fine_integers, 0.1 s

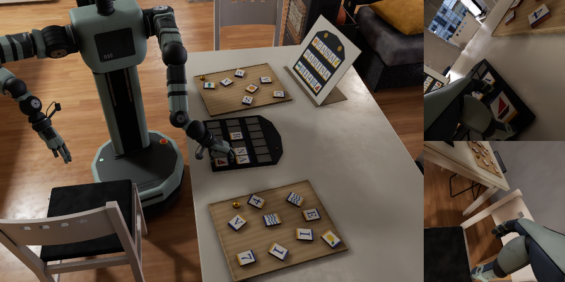R 427 -303 131, 0 0 -100, 94 34 0, 66, tips 13 0 105, 20 79 105, 5 79 105, -8 34 56. L 597 255 22, 0 1 -100, -25 -97 -1, 61, tips 12 -3 105, 20 -77 106, 5 -77 105, -8 -35 49. Base. Camera 1476 -164 1170, -63 27 -73, 39 92 0
42692,-30297,13111,-18071,-25690,36,6641,1257,2,10489,1952,7888,10507,520,7919,10527,-837,3381,5575,59682,25470,2198,-31051,3968,61,6131,1226,-280,10475,1985,-7655,10562,523,-7687,10550,-834,-3476,4923,0,0,0

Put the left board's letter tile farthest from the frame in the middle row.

42696,-30312,13101,-18104,-25669,53,6675,1267,-22,10485,1950,7965,10496,515,7940,10527,-809,3378,5599,59584,25480,3078,-31051,3964,63,6606,1227,-33,10474,1985,-7839,10562,523,-7879,10550,-833,-3319,5428,-7,-1,0
